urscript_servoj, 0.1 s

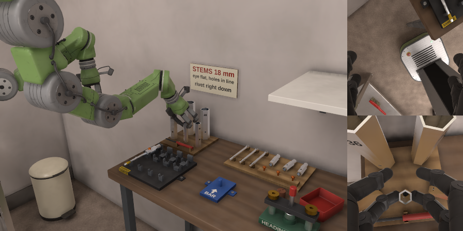R joints -14 11 33 56 14 -79 127, 683 -80 102, 54 1 -84, 1 -100 0, 31, tips 18 -24 147, 18 23 147, -18 14 145, -18 -14 145. L joints -13 -50 90 78 72 -155 141, 375 108 215, 3 -10 -99, -50 -86 7, 126, tips 18 74 147, 18 -74 147, -18 -74 147, -18 74 147. Torso joints 780. Base. Camera -153 -905 603, 63 68 -37, 73 -69 -4
servoj([-0.2444, 0.1835, 0.5680, 0.9732, 0.2505, -1.3737, 2.2096]) # right
rq_move(193) # right
set_thumb([0.018, -0.024, 0.147]) # right
set_index([0.018, 0.023, 0.147]) # right
set_middle([-0.018, 0.014, 0.145]) # right
set_ring([-0.018, -0.014, 0.145]) # right
servoj([-0.2222, -0.8727, 1.5711, 1.3695, 1.2505, -2.6988, 2.4649]) # left
rq_move(0) # left
set_thumb([0.018, 0.074, 0.147]) # left
set_index([0.018, -0.074, 0.147]) # left
set_middle([-0.018, -0.074, 0.147]) # left
set_ring([-0.018, 0.074, 0.147]) # left
set_torso([0.780])
set_base([0.000, 0.000, 0.0000])

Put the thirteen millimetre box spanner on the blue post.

servoj([-0.2446, 0.1813, 0.5731, 0.9765, 0.2536, -1.3815, 2.2116]) # right
rq_move(192) # right
set_middle([-0.018, 0.001, 0.140]) # right
set_ring([-0.018, -0.001, 0.140]) # right
